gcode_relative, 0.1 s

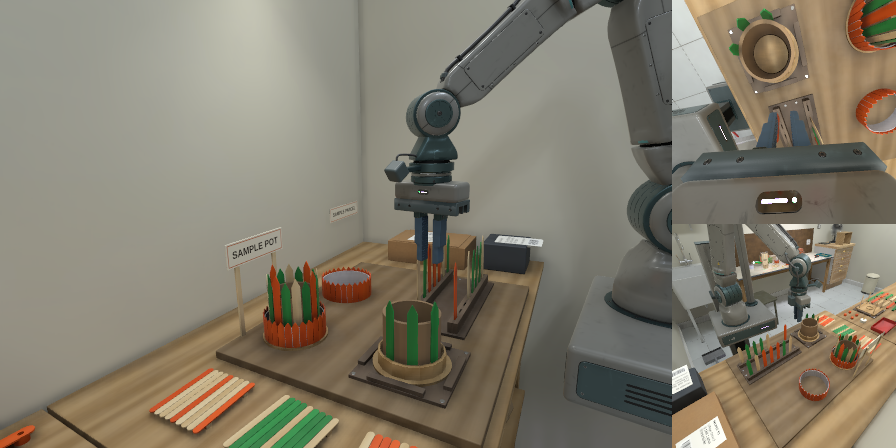R 375 224 172, 0 1 -100, 100 -9 0, 18. Camera 110 801 363, 61 -76 -21, -78 -62 -4

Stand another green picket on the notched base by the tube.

G91 G1 X10.5 Y-18.9 Z0.0 A-0.1 B0.0 C1.9 S17.9
